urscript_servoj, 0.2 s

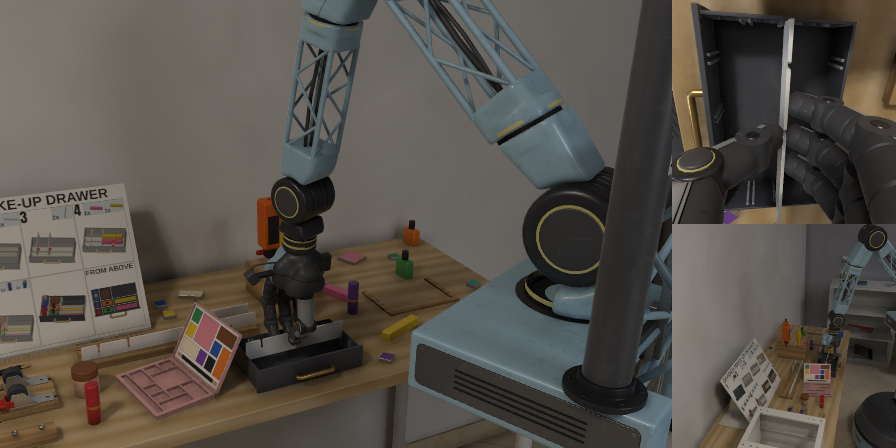R joints -7 38 -6 130 3 6 21, 575 2 71, 12 -5 -99, 92 -38 13, 0, tips 0 -12 176, 30 10 178, 0 10 178, -30 10 178. Torso joints 538. Base. Camera -289 972 782, 58 -73 -36, -78 -63 3
servoj([-0.1177, 0.6604, -0.0982, 2.2626, 0.0606, 0.1052, 0.3719])
rq_move(255)
set_thumb([0.000, -0.012, 0.176])
set_index([0.030, 0.010, 0.178])
set_middle([0.000, 0.010, 0.178])
set_ring([-0.030, 0.010, 0.178])
set_torso([0.538])
set_base([0.000, 0.000, 0.0000])

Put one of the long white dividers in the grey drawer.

servoj([-0.1158, 0.6711, -0.0960, 2.2613, 0.0615, 0.0944, 0.3718])
set_thumb([0.000, -0.001, 0.172])
set_index([0.030, 0.005, 0.176])
set_middle([0.000, 0.004, 0.175])
set_ring([-0.030, 0.003, 0.175])
set_base([0.000, 0.000, -0.0001])
